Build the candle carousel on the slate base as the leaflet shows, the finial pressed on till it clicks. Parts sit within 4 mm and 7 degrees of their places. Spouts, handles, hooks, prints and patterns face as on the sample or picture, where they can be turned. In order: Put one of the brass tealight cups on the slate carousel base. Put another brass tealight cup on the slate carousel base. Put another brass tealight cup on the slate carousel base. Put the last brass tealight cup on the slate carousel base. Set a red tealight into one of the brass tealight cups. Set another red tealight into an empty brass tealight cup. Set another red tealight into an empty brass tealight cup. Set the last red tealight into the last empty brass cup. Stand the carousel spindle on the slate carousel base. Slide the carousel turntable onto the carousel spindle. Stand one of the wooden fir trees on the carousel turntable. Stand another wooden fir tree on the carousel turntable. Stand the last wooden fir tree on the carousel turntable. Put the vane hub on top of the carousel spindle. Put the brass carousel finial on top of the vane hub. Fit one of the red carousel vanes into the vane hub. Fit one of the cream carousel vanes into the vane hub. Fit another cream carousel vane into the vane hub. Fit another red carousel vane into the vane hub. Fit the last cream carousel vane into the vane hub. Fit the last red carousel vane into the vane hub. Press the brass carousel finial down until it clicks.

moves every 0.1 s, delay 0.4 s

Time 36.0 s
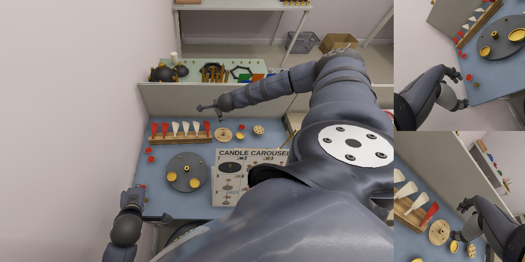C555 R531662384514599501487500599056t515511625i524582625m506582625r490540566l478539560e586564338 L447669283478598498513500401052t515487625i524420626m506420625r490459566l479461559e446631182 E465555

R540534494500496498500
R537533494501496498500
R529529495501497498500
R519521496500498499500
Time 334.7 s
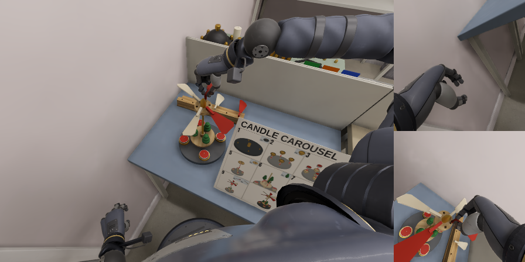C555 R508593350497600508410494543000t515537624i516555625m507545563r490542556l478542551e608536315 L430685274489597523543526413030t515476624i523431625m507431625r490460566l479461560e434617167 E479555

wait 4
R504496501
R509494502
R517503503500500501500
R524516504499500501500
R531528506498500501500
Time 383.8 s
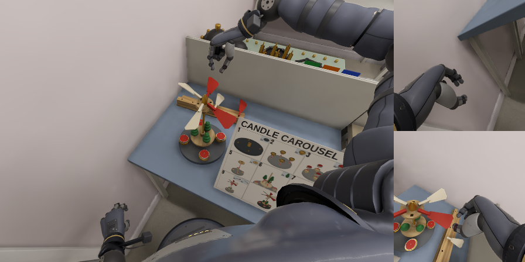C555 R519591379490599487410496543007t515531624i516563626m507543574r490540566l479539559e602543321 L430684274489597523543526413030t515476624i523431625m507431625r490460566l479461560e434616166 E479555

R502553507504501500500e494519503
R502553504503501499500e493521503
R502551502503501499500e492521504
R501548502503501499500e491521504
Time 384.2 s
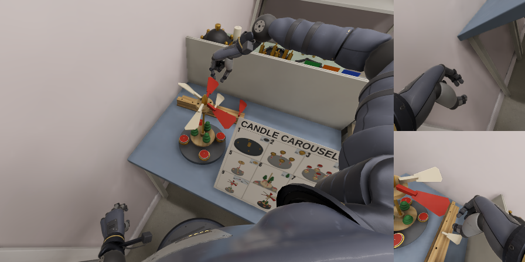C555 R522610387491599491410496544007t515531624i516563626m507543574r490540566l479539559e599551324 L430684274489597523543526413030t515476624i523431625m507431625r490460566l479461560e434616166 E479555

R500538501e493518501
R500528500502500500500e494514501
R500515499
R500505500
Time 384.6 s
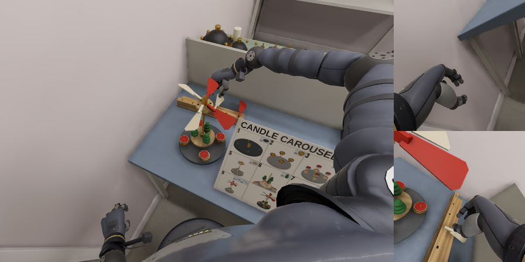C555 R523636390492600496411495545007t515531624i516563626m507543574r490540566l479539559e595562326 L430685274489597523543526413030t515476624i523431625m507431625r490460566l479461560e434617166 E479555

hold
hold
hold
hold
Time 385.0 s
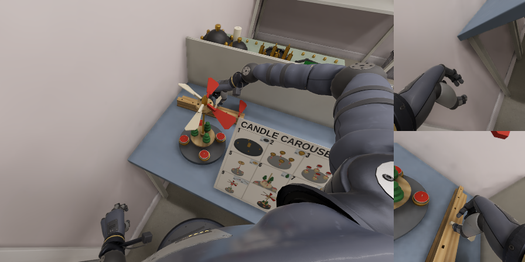C555 R523646390492600498411494545007t515531624i516563626m507543574r490540566l479539559e593566326 L430685274489597523543526413030t515476624i523431625m507431625r490460566l479461560e434617166 E479555

hold
R500506499
R499512498
R499515498
R500513499
R500508500
hold
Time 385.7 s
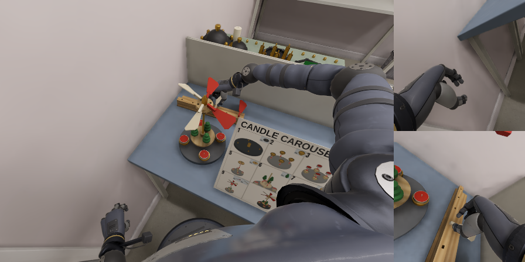C555 R523647390492600498411494545007t515531624i516563626m507543574r490540566l479539559e593566326 L430685274489597523543526413030t515476624i523431625m507431625r490460566l479461560e434617167 E479555

hold
hold
hold
hold
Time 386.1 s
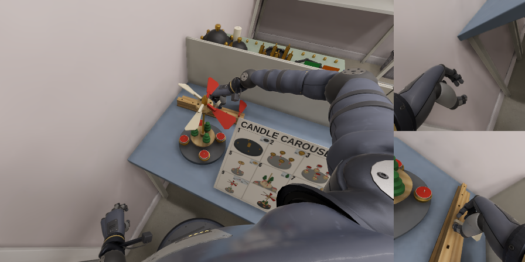C555 R523652390492600498411494545007t515531624i516563626m507543574r490540566l479539559e592570326 L430685274489597523543526413030t515476624i523431625m507431625r490460566l479461560e434617166 E479555

R501499500
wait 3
Rt500505500i500495500
hold
Rt500505500i501494500
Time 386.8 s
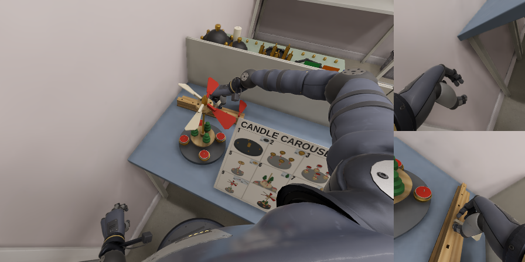C555 R523652390492600498411494545007t515531624i516563626m507543574r490540566l479539559e592569326 L430685274489597523543526413030t515476624i523431625m507431625r490460566l479461560e434617167 E479555

Rt500505500i501494500
Rt500505500i501494500
Rt500502499i500497499
Rt501507497i501493497m500500498r500500498l500500499
Rt501509496i501491496m500500497r500500497l501500497
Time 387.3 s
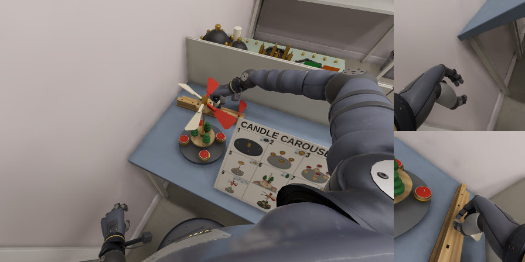C555 R523652390492600498411494545000t515536625i516557626m507543574r490540566l479539559e592569326 L430685274489597523543526413030t515476624i523431625m507431625r490460566l479461560e434617167 E479555

R500496500m500500497r500500497
R500488500t501510497i502491497m500500497r500500497l501501497
R501480499500501500500m500500497r500500497
R502474496500503500500t501509498m500500497r500500497l500500498
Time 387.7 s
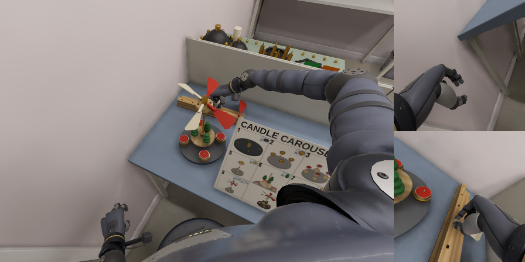C555 R523652390492600498411494545000t515537624i516555626m507543573r490540565l479539559e592569326 L430685274489597523543526413030t515476624i523431625m507431625r490460566l479461560e434617167 E479555

R507469490500507499500m500500497r500500497l500500498
R514465481500512499500e528465485
R519465473500516500500m500500497r500501497l500501498
R522466468499518501500
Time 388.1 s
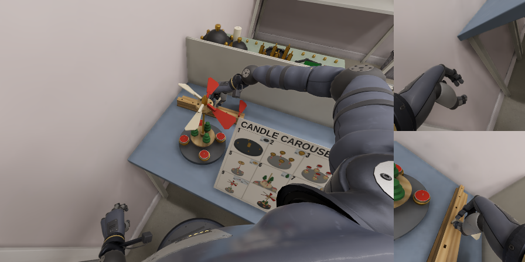C555 R523646390492600498411494546000t515537624i517555626m507543569r490540561l479540555e594567326 L430685274489597523543526413030t515476624i523431625m507431625r490460566l479461560e434617166 E479555

R521468465499519501500
R517467465499519500500m500501498r500501499l500501499
R510465467499519500500
R502463468499519500500
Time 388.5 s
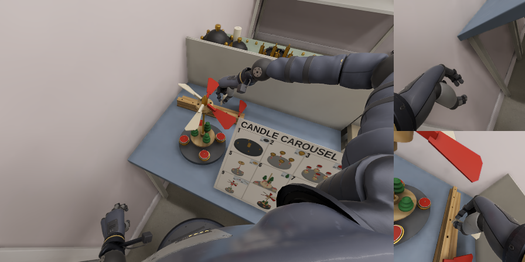C555 R530632381492600500421494561000t515537624i517555626m507543565r490541558l479540553e605554320 L430685274489597523543526413030t515476624i523431625m507431625r490460566l479461560e434617167 E479555

R492462469500519499500m500501499r499501499
R482463472500519499500
R474464476499519499500
R467466479499519499500e476480532
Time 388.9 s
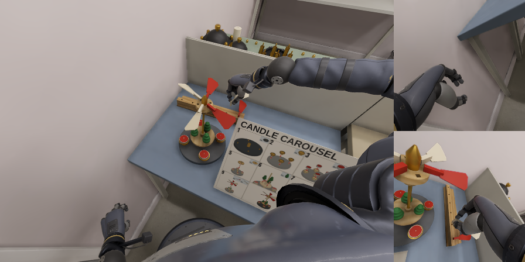C555 R536617366491600502441493581000t515537624i517555626m507544563r490542557l478541551e618550305 L430685274489597523543526413030t515476624i523431625m507431625r490460566l479461560e434617167 E479555

R465470481499518500500e466474537
R466474483499517500500e461474537
R472481486499513499500
R480492489500508499500
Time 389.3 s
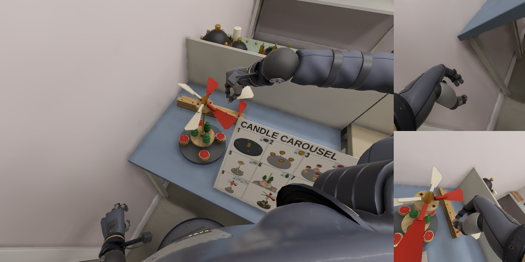C555 R526599354493600504469494595000t515537624i517555626m507545562r490542556l478541551e615545308 L430685274489597523543526413030t515476624i523431625m507431625r490460566l479461560e434617167 E479555

R488500494500505500500
hold
hold
hold
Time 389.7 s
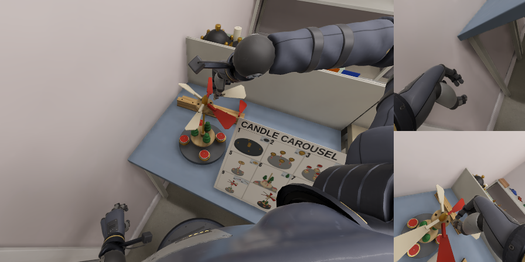C555 R515591348494600505487494599000t515537624i517555626m507545562r490542556l478541551e604538319 L431685274489597523543526413030t515476624i523431625m507431625r490460566l479461560e435616167 E479555

hold
hold
Rt502509497r500501499
hold
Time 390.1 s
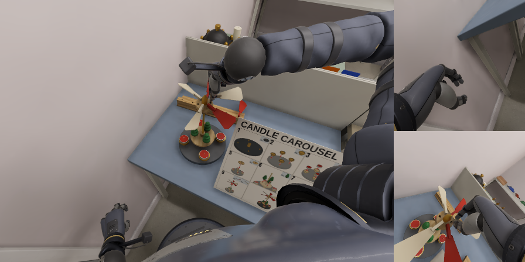C555 R513592347494600505490494599000t515537624i517555626m507545562r490542556l478541551e599536322 L430685274489597523543526413030t515476624i523431625m507431625r490460566l479461560e434616166 E479555

hold
hold
hold
hold
R500501501500501498500
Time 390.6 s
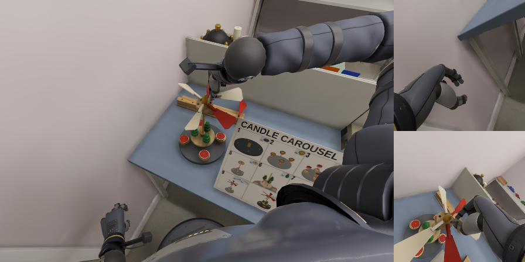C555 R513592347494600505490494599000t516537624i517555626m507545562r490543556l478541551e599536322 L430685274489597523543526413030t515476624i523431625m507431625r490460566l479461560e434616167 E479555

R499503502500502496500
R498504502500502496500
R499504502501501497500
R500504501
R501504500
R500503500
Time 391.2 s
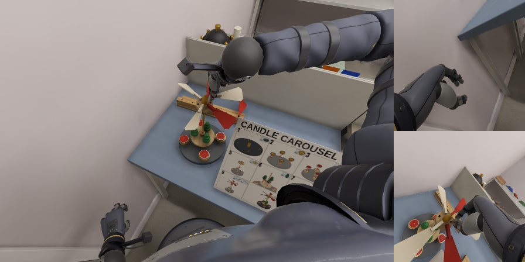C555 R513592348497600505491494599000t516537624i517555626m507545562r490543556l478541551e597536324 L430685274489597523543526413030t515476624i523431625m507431625r490460566l479461560e434617167 E479555

R500503500
R500503500
R500503499
R500503499
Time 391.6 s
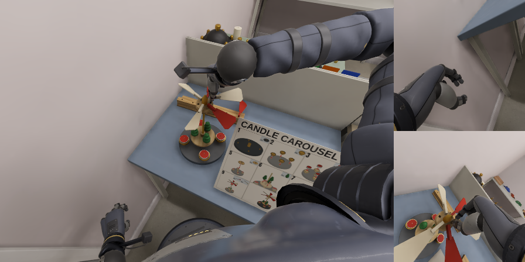C555 R513594348499600506492494599000t516537624i517555626m507545562r490543556l478541551e596536325 L430685274489597523543526413030t515476624i523431625m507431625r490460566l479461560e434616167 E479555

R500502500
R500502500
hold
hold
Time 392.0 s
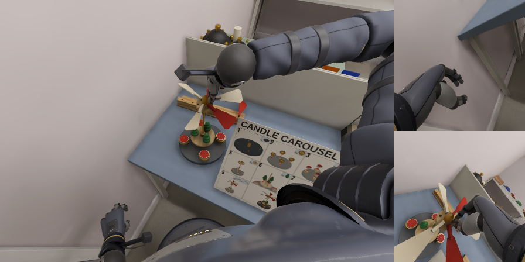C555 R513595348499600506492494599000t516537624i517555626m507545562r490543556l478541551e595537325 L430685274489597523543526413030t515476624i523431625m507431625r490460566l479461560e434616167 E479555

hold
Rt503515495i502484494m500499502r500500501
Rt504524490i504475488
R500501501499501501500t504527488i505472486m500500501
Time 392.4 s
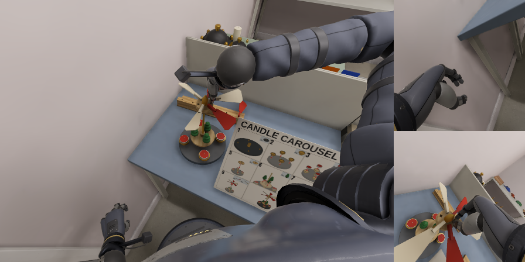C555 R513596348499600506492494599000t516537624i517556626m507545562r490543556l478541551e595537325 L430685274489597523543526413030t515476624i523431625m507431625r490460566l479461560e434617167 E479555

R501503501498501502500t504528487
R501504501497500502500m500500499r500500499
Rm500500499
R500503500499500501500
hold
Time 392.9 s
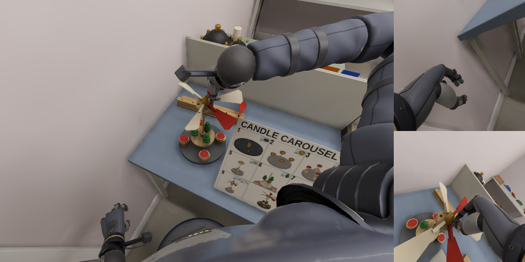C555 R513596348498600505493494600000t516538624i516555625m507545564r490543557l478541551e596537325 L430685274489597523543526413030t515476624i523431625m507431625r490460566l479461560e434617167 E479555

R500502500
hold
hold
hold
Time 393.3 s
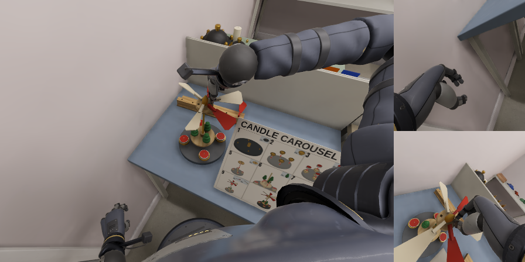C555 R513597348496600503493496600000t516538624i516555626m507545563r490543556l478541551e597538324 L430685274489597523543526413030t515476624i523431625m507431625r490460566l479461560e434617167 E479555

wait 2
R500502500
R500503500
R500504498501499501500
R500505496502497502500
R500507496502497502500
R500508496502498502500
R500509498
R500509500
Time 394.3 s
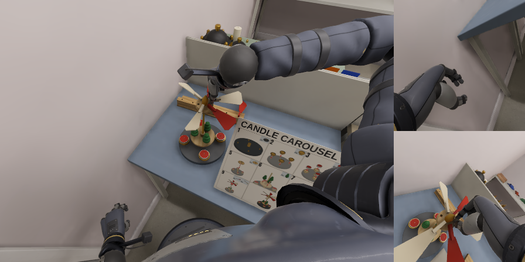C555 R513597348496600504492496600000t516538624i516555626m507545563r490543556l478541551e598538324 L430685274489597523543526413030t515476624i523431625m507431625r490460566l479461560e434617167 E479555

R500508500
Rt504526488
hold
hold
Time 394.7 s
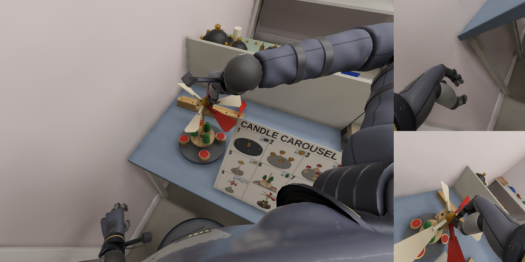C555 R513599347492599507489492599000t516539624i516555626m507545563r490543556l478541551e599540323 L430685274489597523543526413030t515476624i523431625m507431625r490460566l479461560e434617167 E479555

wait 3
Rt502513495i503485494
Rt500501500i500499500
Rt500498500i500501500
Rt500496500i499501499
Rt500494500i499502499
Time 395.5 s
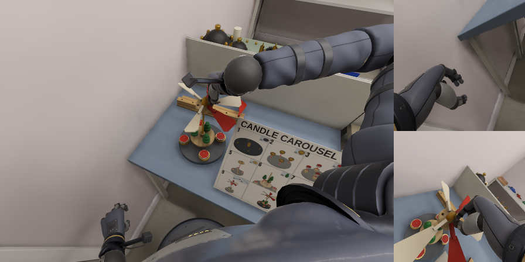C555 R513599347492599507489492599000t516539624i516555626m507545563r490543556l478541551e599541323 L430685274489597523543526413030t515476624i523431625m507431625r490460566l479461560e434617167 E479555

Rt500491501i499505499m500500502r500499502l500499502
Rt500490502i499506500m500500504r500497503l500499504
Rt500489503i499507500m500499504r500498506l500499503
R501501500t500488503m499499507r500499504l501499505
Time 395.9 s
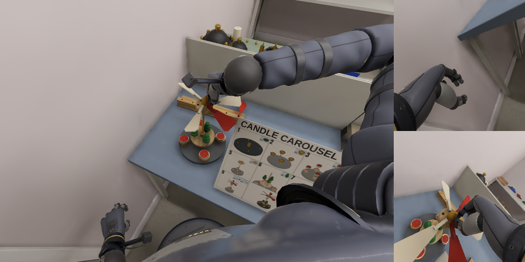C555 R513599347492599507489492599000t515538623i516558626m507545563r490543556l478541551e599541323 L430685274489597523543526413030t515476624i523431625m507431625r490460566l479461560e434617167 E479555

R501494501t500491502m499499508r500500506l501499505e499494499
R501486502t500504500i501493499m500500505r500500504l501499503e502490497
R502480503t501519495i503483495m500500499r500501500l500500499
R506481504500503500500t502527490i504475490m500500497r500500497l501500497
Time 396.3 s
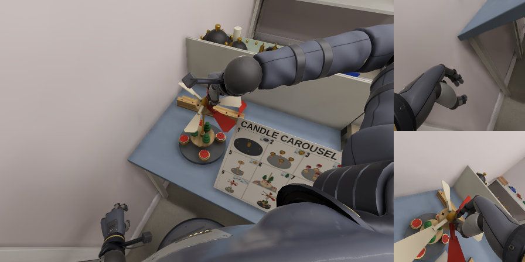C555 R513599347492599507489492599004t516535623i515564625m507544567r490540561l478540555e600540323 L430685274489597523543526413030t515476624i523431625m507431625r490460566l479461560e434617167 E479555

R509487507500507499500t499494501i499506502m500500502r500500502l500500501
R513492511500512498500t499489503m500500502r500500502l500500502
R517494515500516498500m500500502r500500502
R519495517500518498500m500500501r500500501l500500501
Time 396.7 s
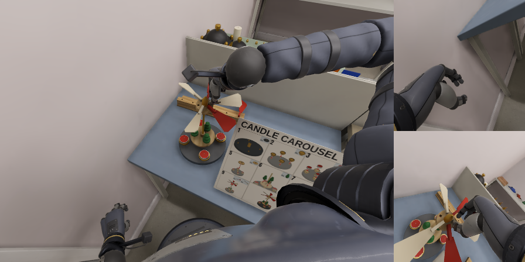C555 R513594347493600506489493599000t516537623i516557623m506544573r490540565l479539558e600537321 L430685274489597523543526413030t515476624i523431625m507431625r490460566l479461560e434616166 E479555

R521496518500519498500
R521497518500519498500
R521499518499519498500e495496502
R521500518499519497500e494496503
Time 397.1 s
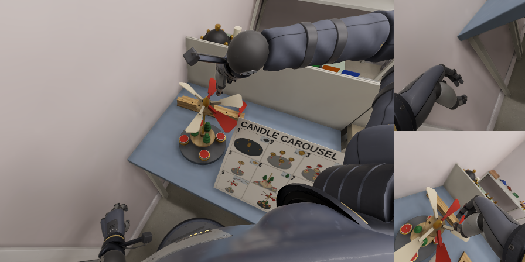C555 R520590352496600507509493599006t515532624i516562625m506543574r490540565l478539559e601536321 L430685274489597523543526413030t515476624i523431625m507431625r490460566l479461560e434616166 E479555

R521500519499520497500e494498504
R520504518499519498500e494500504
R520507518499519498500
R519512516499519498500
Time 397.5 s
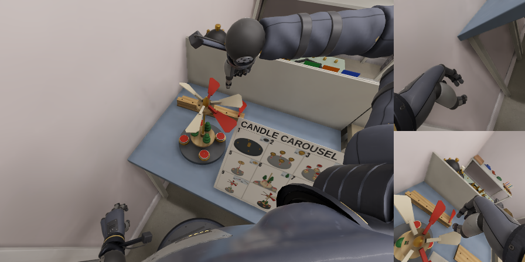C555 R529589360501600507536494593007t515531624i516562625m506543574r490540566l478539559e599535322 L430685274489597523543526413030t515476624i523431625m507431625r490460566l479461560e434617166 E479555

R517516515499519498500
R515519514499519498500
R514521512499519498500
R511524510499519498500
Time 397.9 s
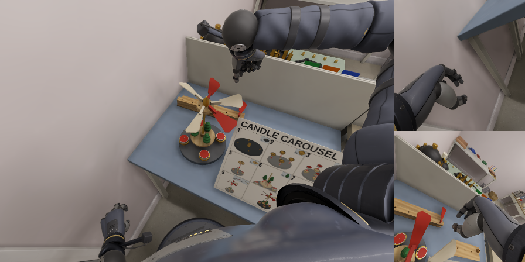C555 R537590367505600504558494581007t515531624i516562625m506543574r490540566l478539559e598535323 L430685274489597523543526413030t515476624i523431625m507431625r490460566l479461560e434616167 E479555

R510525508498519499500
R508526507498519499500e484509510
R507526507498519499500e483510510
R505527506498519499500e484512509
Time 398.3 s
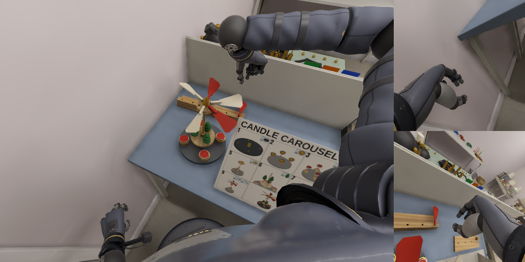C555 R544598373508600500578493562007t515531624i516562625m506543574r490540566l478539559e594538326 L430685274489597523543526413030t515476624i523431625m507431625r490460566l479461560e434616166 E479555

R505527505498519499500e483514509
R505527504498519499500
R504528503498519500500
R503528503498519500500
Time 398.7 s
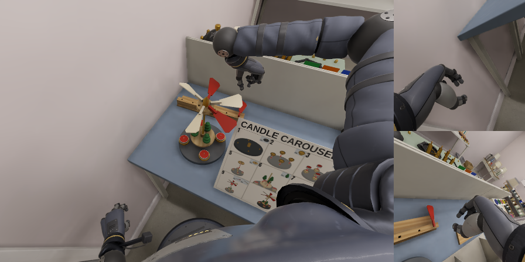C555 R548609376509599495593493537007t515531624i516562625m506543574r490540566l478539559e587543331 L430685274489597523543526413030t515476624i523431625m507431625r490460566l479461560e434617167 E479555

R502528503498519500500
R502528502498519500500
R502528501499519500500
R502527501499518500500
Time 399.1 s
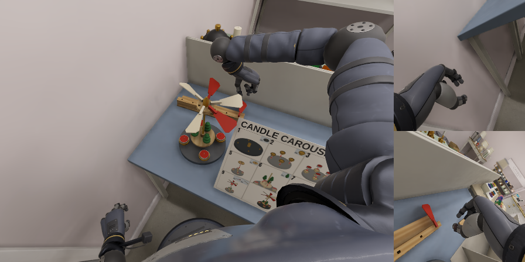C555 R550621378508599489599493510007t515531624i516562625m506543574r490540566l478539559e580550334 L430685274489597523543526413030t515476624i523431625m507431625r490460566l479461560e434617166 E479555

R501526501498517501500
R501525501498515501500
R501523501499513501500e485514501
R501516500500509500500
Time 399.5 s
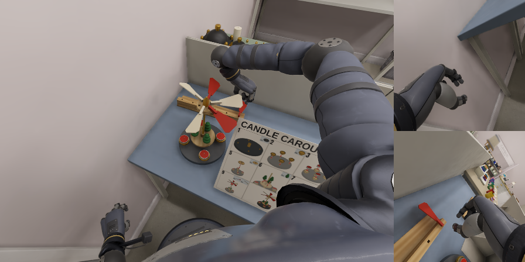C555 R551633378504599484598493481007t515531624i516562625m506543574r490540566l478539559e573558336 L430685274489597523543526413030t515476624i523431625m507431625r490460566l479461560e434617166 E479555

R500507500
hold
hold
hold
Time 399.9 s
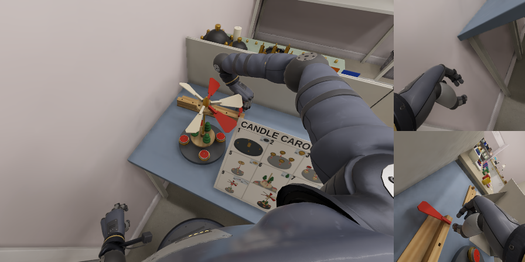C555 R551644379499598481591493460007t515531624i516562625m506543574r490540566l478539559e566566337 L430685274489597523543526413030t515476624i523431625m507431625r490460566l479461560e434617166 E479555

hold
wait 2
R500506499
R501512499
R501515499
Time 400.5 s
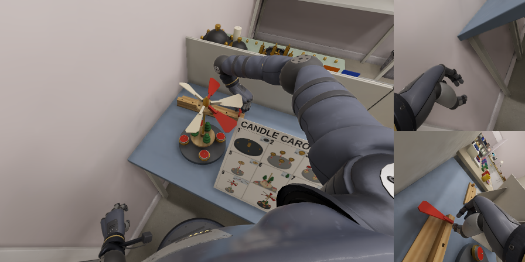C555 R551646379499598482590493457007t515531624i516562625m506543574r490540566l478539559e565567337 L430685274489597523543526413030t515476624i523431625m507431625r490460566l479461560e434616166 E479555

R500514500
R500508500
hold
hold
hold
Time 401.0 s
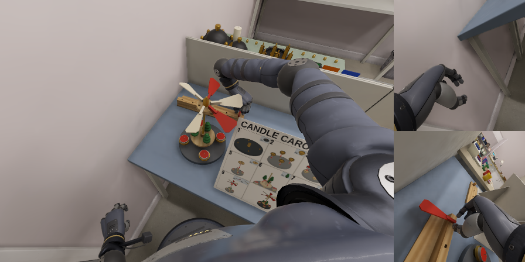C555 R551651378499598481590493457007t515531624i516562625m506543574r490540566l478539559e563570336 L430685274489597523543526413030t515476624i523431625m507431625r490460566l479461560e434616166 E479555

Rt500505500i500496500
hold
Rt500505500i500496500
Rt500504500i500496500
Rt500504500i501496500
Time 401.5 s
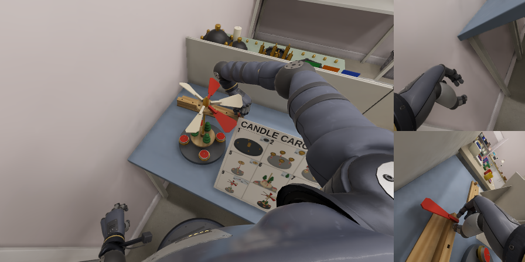C555 R551652379499598482590493457007t515531624i516562625m506543574r490540566l478539559e563571336 L430685274489597523543526413030t515476624i523431625m507431625r490460566l479461560e434616167 E479555

Rt500500499i500498500
Rt501504498i501496498m500500499r500500499
Rt501509497i501492497m500500497r500500497l501500497
R500496500
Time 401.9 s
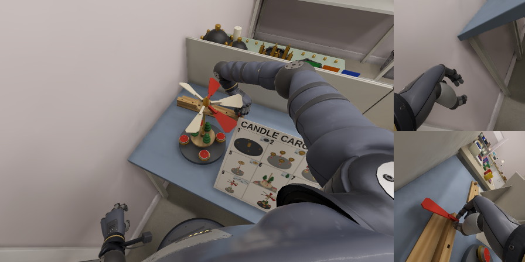C555 R551652379499598482590493457000t515536624i516558626m506543574r490540566l478539559e563571336 L430685274489597523543526413030t515476624i523431625m507431625r490460566l479461560e434617167 E479555

R500488500m500500497r500500497
R499477500500498500500m500500497r500500497l501501497
R499468500500495500500t500507498m500500497r500500497
R500462500500490500500m500500497r500500497l500501498
